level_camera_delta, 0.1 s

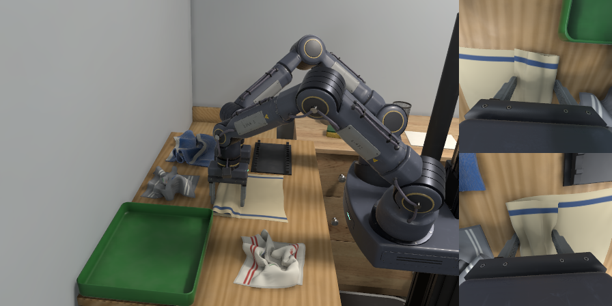R 23 690 1161, 0 100 0, 99 0 -13, 67. L 10 690 1038, 0 100 0, -99 0 14, 78. Base. Camera 706, 1 46 89, 100 -2 0

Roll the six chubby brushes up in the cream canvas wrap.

L502500500500500500497 B500500500
